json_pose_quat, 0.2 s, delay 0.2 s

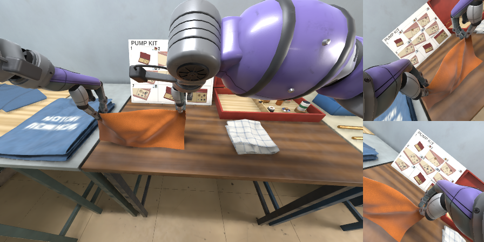R 512 23 938, 9 1 -100, 99 8 9, 0, tips 16 44 122, 23 56 125, 5 54 124, -10 43 55. L 469 246 946, 0 -1 -100, -98 22 0, 0, tips 13 -38 124, 24 -50 125, 6 -51 125, -10 -43 55. Base. Head 3 41. Camera 211 4 1155, 75 4 -66, 5 -100 0
{"right": {"position": [0.512, 0.023, 0.938], "rotation": [0.028, 0.677, 0.734, 0.034], "gripper": 0.000, "thumb": [0.016, 0.044, 0.122], "index": [0.023, 0.056, 0.125], "middle": [0.005, 0.054, 0.124], "ring": [-0.010, 0.043, 0.055]}, "left": {"position": [0.469, 0.246, 0.946], "rotation": [0.002, 0.624, -0.782, 0.002], "gripper": 0.000, "thumb": [0.013, -0.038, 0.124], "index": [0.024, -0.050, 0.125], "middle": [0.006, -0.051, 0.125], "ring": [-0.010, -0.043, 0.055]}, "base": [0.000, 0.000, 0.000], "head": [0.052, 0.721]}

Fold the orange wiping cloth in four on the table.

{"right": {"position": [0.455, 0.024, 0.972], "rotation": [0.011, 0.666, 0.746, 0.014], "thumb": [0.018, 0.063, 0.113], "index": [0.022, 0.045, 0.121], "middle": [0.005, 0.045, 0.119], "ring": [-0.010, 0.043, 0.056]}, "left": {"position": [0.436, 0.263, 0.977], "rotation": [0.002, 0.643, -0.766, -0.001], "thumb": [0.017, -0.059, 0.116], "index": [0.021, -0.040, 0.121], "middle": [0.005, -0.042, 0.120], "ring": [-0.010, -0.043, 0.056]}}
